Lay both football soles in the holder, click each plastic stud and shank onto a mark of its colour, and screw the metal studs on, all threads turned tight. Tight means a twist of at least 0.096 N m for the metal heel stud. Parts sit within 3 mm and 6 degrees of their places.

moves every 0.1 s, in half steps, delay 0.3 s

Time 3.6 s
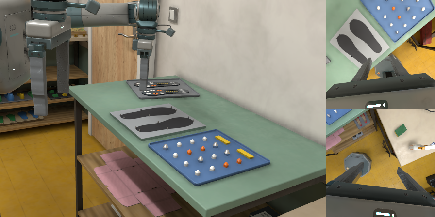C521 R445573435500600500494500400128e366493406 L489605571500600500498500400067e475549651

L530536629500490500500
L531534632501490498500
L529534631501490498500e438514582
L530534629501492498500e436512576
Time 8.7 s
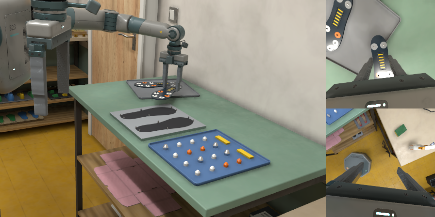C521 R445574435500600500494500400128e366493406 L518638671500600500590500457058e438565700

L479498378497402501500
L480498381498400499500
L478498380498400499500
L478498380500400500500
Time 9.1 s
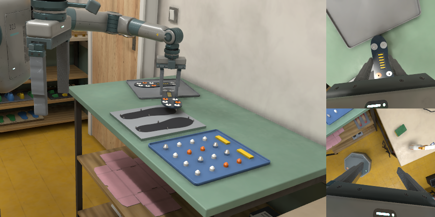C521 R445574435500600500494500400128e366492406 L514638651500600501599500512058e442567696

L478498380499400502500e550512446
L479498378497402501500
L478496380498402499500
L478496380498402499500
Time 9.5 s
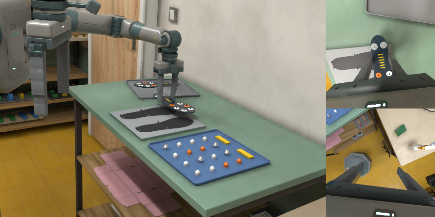C521 R445574435500600500494500400128e366492406 L511638631500600500578500563058e449570689

L478498380498402499500
L480500381498400499500
L480506381500400500500
L480518381500400500500
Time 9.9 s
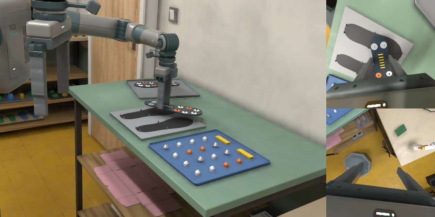C521 R445574435500600500494500400128e366492406 L508638611500600500532500595058e458572679

L480530388500406500500
L485528419498432499500
L491516457
hold
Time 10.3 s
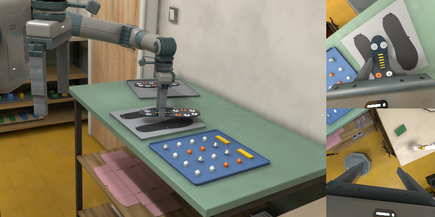C521 R445574435500600500494500400128e366492406 L505639591500600500477500597058e466577666

hold
L496498502
hold
L497502501
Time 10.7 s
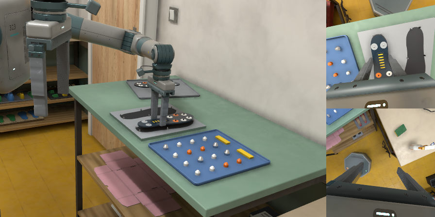C521 R445574435500600500494500400128e366492406 L504643581500600500449500586058e468581658

L496510500
L496516500
L496518502
L499514502
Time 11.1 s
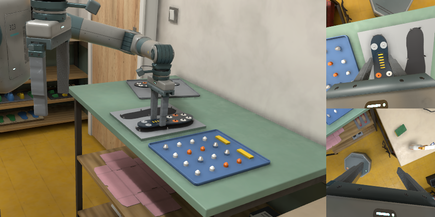C521 R445574435500600500494500400128e366492406 L504643581500600499449501586058e468581659

L499512502
hold
hold
hold
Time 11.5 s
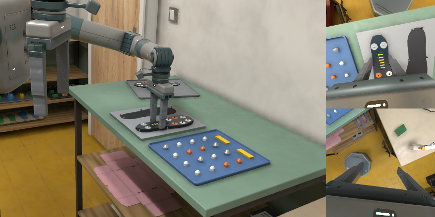C521 R445574435500600500494500400128e366492406 L503646581500600500449500586058e468583658

L497500501500500500500
hold
hold
hold
L499498502500500500510
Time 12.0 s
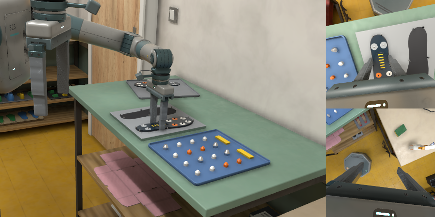C521 R445574435500600500494500400128e366492406 L503647581500600500449500586058e468584658

hold
hold
hold
L498496503
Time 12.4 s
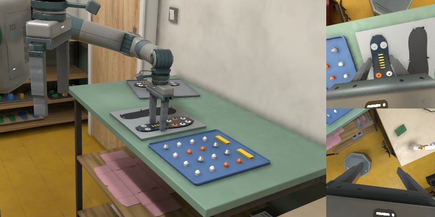C521 R445574435500600500494500400128e366492406 L503647581500600500449500586068e468584658

L498480503
L498460508
L501444542
L503440581500502500500
L504456614500504500500
L505474629e452468593
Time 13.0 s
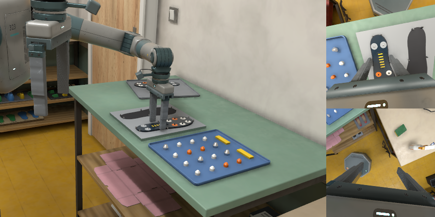C521 R445574435500600500494500400128e366492406 L503645581500600500449500586068e468582658

L504490630499506502500
L504496630
L505498629500506500500
L505498629
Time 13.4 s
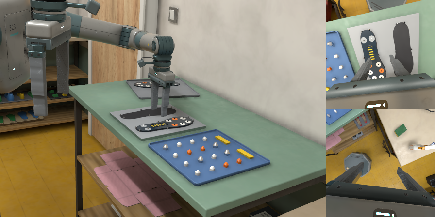C521 R445574435500600500494500400128e366492406 L504637596501600500451500587068e463577670

L505498629500504500500
L505500629502504501500
L505500629502504501500
L507498630500504500500
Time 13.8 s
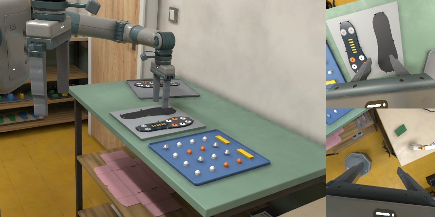C521 R445574435500600500494500400128e366493406 L505637617500600500453501588068e453574684

L505498629500504500500
L505498629501506498500
L505498629
L505498629501506498500e454480535
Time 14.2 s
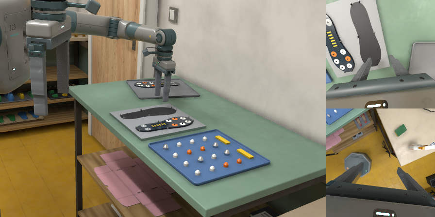C521 R445574435500600500494500400128e366493406 L506637638500600500455500589068e443572694

L505498629
L505498629500504500500
L505498629500504500500
L505498629500504500500
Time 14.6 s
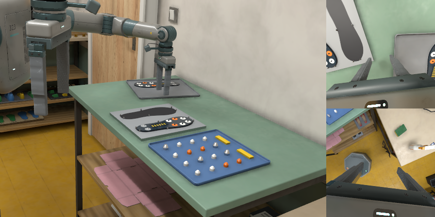C521 R445573435500600500494500400128e366493406 L508637659500600500458500591068e434570702

L505498629503504499500
L505498629503504499500
L505498629503504499500
L506498627501506498500
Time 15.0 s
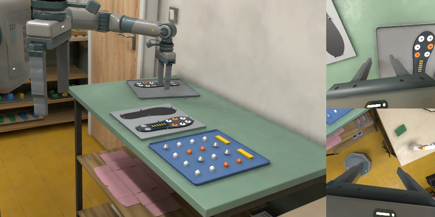C521 R445574435500600500494500400128e366492406 L509637680500600499460501592068e427567706

L506500627
L506504627501504498500
L504518626503504499500
L504530619503504499500
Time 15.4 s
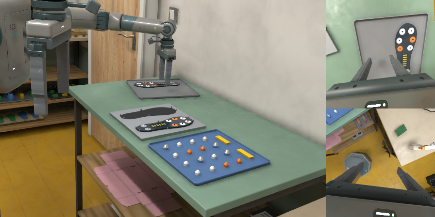C521 R445573435500600500494500400128e366492406 L510637701500600499463500593068e425566707

L501526584503504499500
L500516547
L500504516
hold
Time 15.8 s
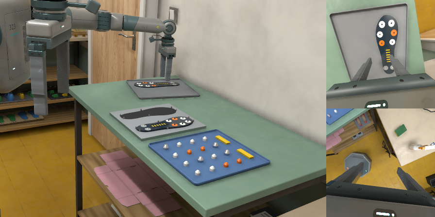C521 R445573435500600500494500400128e366492406 L511640722500600499465501594068e428567706

hold
hold
hold
hold
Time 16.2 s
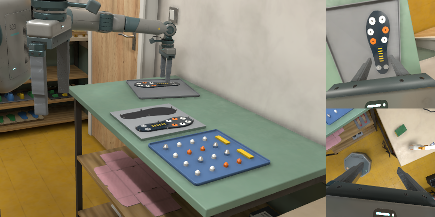C521 R445573435500600500494500400128e366492406 L511642728500600500466500594068e429568705

L498494496
hold
hold
hold
hold
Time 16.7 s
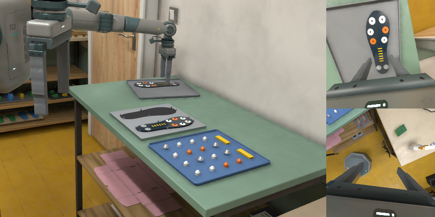C521 R445573435500600500494500400128e366492406 L511642728500600500466500594068e429568705

L498518499
L498536499
L496544500
L497536501
L497522501
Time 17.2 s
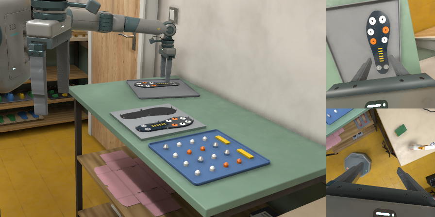C521 R445573435500600500494500400128e366492406 L511643728500600500466500594068e429568705

L498510499500500500460
L498502499500500500460
L498498499500500500460
L498498499500500500490
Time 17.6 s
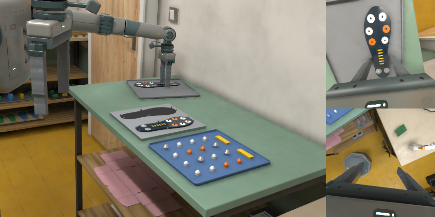C521 R445573435500600500494500400128e366492406 L511649728500600500466500594068e430570704

L497498498500500500490
L497494498500500500490
L497490498
L498476499
L498460492500506500500
L491444457500530500500
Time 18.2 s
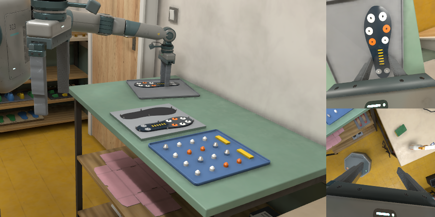C521 R445573435500600500494500400128e366492406 L511649728500600500466500594058e430571704

L479436418500558500500
L471448385500580500500e453472528
L466466373499590502500
L465484367497592501500
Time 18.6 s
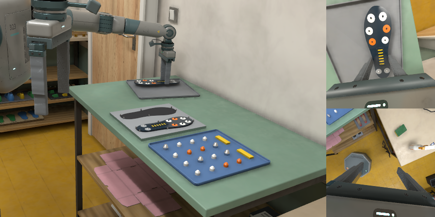C521 R445573435500600500494500400128e366492406 L511645726500600500470500595058e428569705

L467492367496592502500
L467498367497594501500
L467498367499594502500
L467498367499594502500
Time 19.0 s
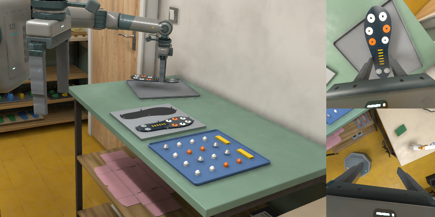C521 R445573435500600500494500400128e366492406 L507638707501600501516499599058e421565709

L467498367499594502500
L467498367499594502500
L467498367499592502500
L466498368499592502500e537506480
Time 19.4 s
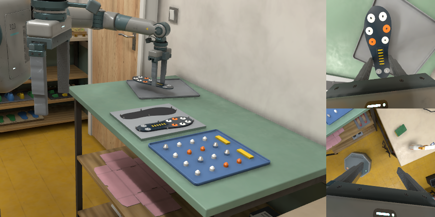C521 R445573435500600500494500400128e366492406 L502638686501600501564499577058e420565710

L468498369499592502500
L468498369499592502500
L468498369499592502500
L468496369499592502500
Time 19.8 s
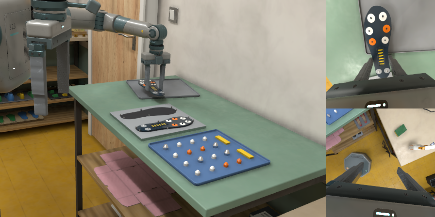C521 R445574435500600500494500400128e366492406 L497638665500600500594500534058e424567708

L468498369500592500500
L467498371500592500500
L467504371500592500500e570516444
L467518371499592502500e572522438
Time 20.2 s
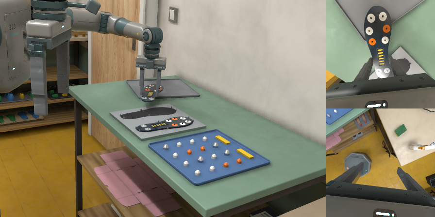C521 R445574435500600500494500400128e366492406 L492638643500600500598500482058e432569703

L470532378499588502500e570528432
L478530412499562502500e551520449
L486518452498534499500e527512470
hold
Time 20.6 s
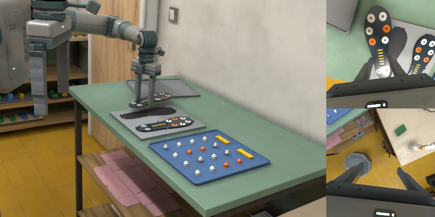C521 R445574435500600500494500400128e366492406 L487639622500600501576500435058e443572694

hold
hold
hold
hold
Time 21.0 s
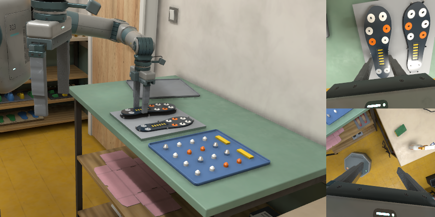C521 R445574435500600500494500400128e366492406 L485643610500600500555500416058e449574688

hold
L499498502
hold
hold
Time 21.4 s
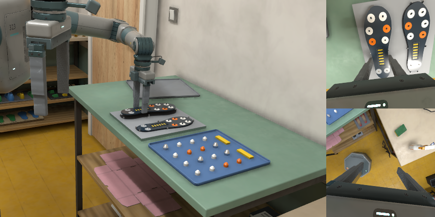C521 R445574435500600500494500400128e366492406 L485643611500600500555500416058e449574688

L498506503
L498512503
L498516503
L499516502
L497514501
L497510501
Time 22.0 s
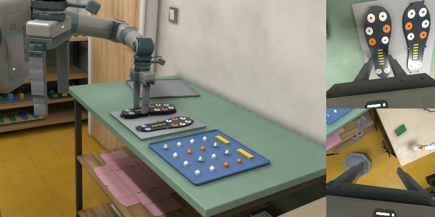C521 R445574435500600500494500400128e366492406 L485644611500600500555500416058e449575688

L497506501
hold
hold
hold
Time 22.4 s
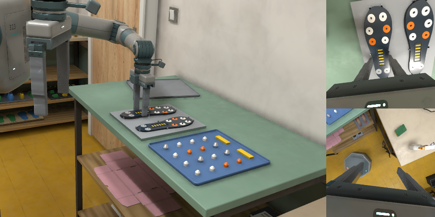C521 R445574435500600500494500400128e366492406 L485647611500600500555500417058e449576688

L497500501499500502510
hold
hold
hold
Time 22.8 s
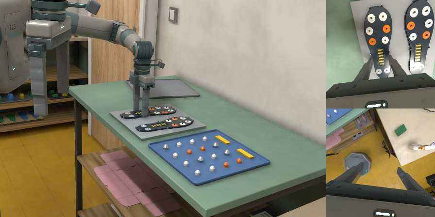C521 R445574435500600500494500400128e366492406 L485647611500600500555500417063e449576688

L499488502
L499470502
L499438502
L497406501
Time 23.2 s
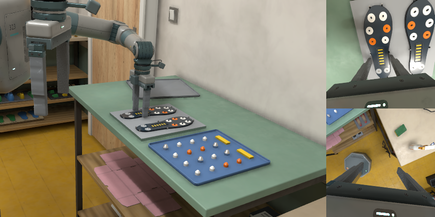C521 R445574435500600500494500400128e366492406 L485647611500600500555500417068e449576688

L497380501
L497368501
L497386501
L497426501
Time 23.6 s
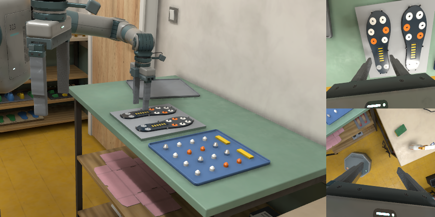C521 R445574435500600500494500400128e366492406 L485637611500600499555500417068e449573689

L497466501502500501500
hold
hold
hold
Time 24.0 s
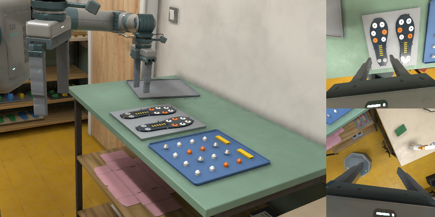C521 R445574435500600500494500400128e366492406 L485620611500600500555500417068e451564689

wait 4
L497498501
hold
hold
B501498500
B505490500
B511480501
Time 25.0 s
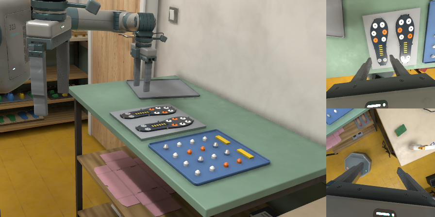C521 R445574435500600500494500400128e366492406 L485620611500600500555500417068e451564688

B517469501
B521460501
B525451500
B528446501
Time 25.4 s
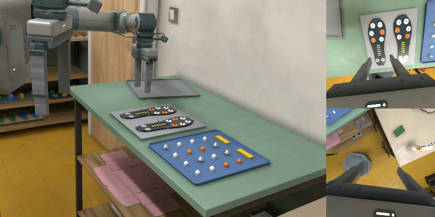C521 R447573431500600500494500400128e368492402 L487619607500600500555500417068e453564684

B531442501
B532441501
B532441501
B530443501
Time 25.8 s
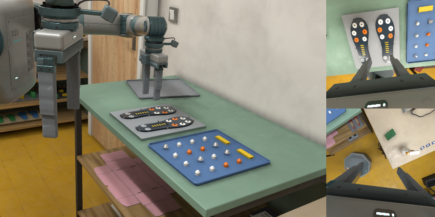C521 R458574408500600500494500400128e377492382 L496620585500600500555500417068e462564665

B528447501
B524453501
B520461501
L496500507 B515470501
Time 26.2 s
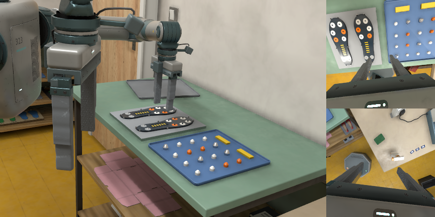C521 R470574383500600500495500400128e389492357 L508620560499600500556501417068e473564640

B511481501
B505491500
hold
hold
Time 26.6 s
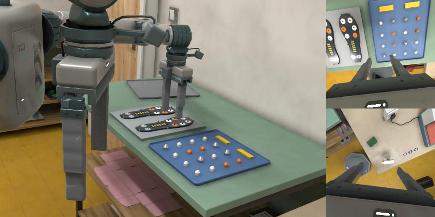C521 R477574367500600501495501400128e397492340 L515619544500600501556501417068e480564623

hold
hold
hold
hold
